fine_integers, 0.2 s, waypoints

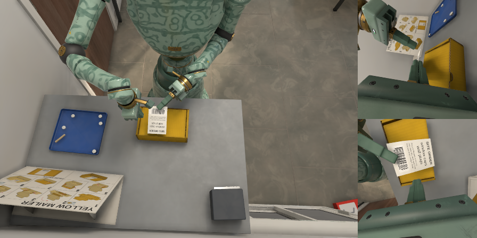R 470 -115 149, 0 17 -99, 100 0 0, 0. L 426 -41 137, 71 -67 -21, -29 -1 -96, 0. Base. Camera 833 68 1029, -37 -3 -93, -6 100 -1
46986,-11533,14858,-21305,-21329,-1841,0,42568,-4080,13670,-10653,19066,-16907,14,0,0,0

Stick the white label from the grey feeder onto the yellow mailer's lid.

46997,-11511,14857,-21306,-21329,-1838,39,41798,-4092,11428,-10725,18995,-16859,1,1,3,-2
